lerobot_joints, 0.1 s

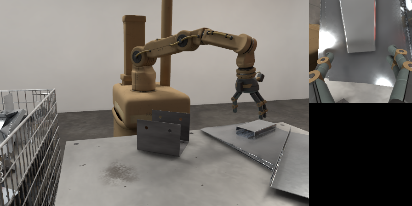R joints -33 66 36 -14 88 -16, 416 286 87, -3 20 -98, 94 35 4, 89, tips 0 -52 122, 10 52 123, -10 51 123. Torso joints 520. Camera 1100 -249 299, -94 27 -22, 28 96 1
{"j1.pos": -33.2, "j2.pos": 66.3, "j3.pos": 35.6, "j4.pos": -14.4, "j5.pos": 87.6, "j6.pos": -15.9, "grip.pos": 84, "thumb_x.pos": 0.0, "thumb_y.pos": -52.2, "thumb_z.pos": 122.2, "index_x.pos": 9.7, "index_y.pos": 51.6, "index_z.pos": 123.5, "middle_x.pos": -9.7, "middle_y.pos": 51.3, "middle_z.pos": 123.3, "t1.pos": 520.1}

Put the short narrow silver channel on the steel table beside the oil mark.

{"j1.pos": -33.4, "j2.pos": 69.6, "j3.pos": 29.7, "j4.pos": -15.4, "j5.pos": 90.9, "j6.pos": -17.5, "grip.pos": 85, "thumb_x.pos": 0.0, "thumb_y.pos": -52.3, "thumb_z.pos": 122.8, "index_x.pos": 9.7, "index_y.pos": 52.0, "index_z.pos": 123.4, "middle_x.pos": -9.7, "middle_y.pos": 50.8, "middle_z.pos": 123.2, "t1.pos": 520.2}
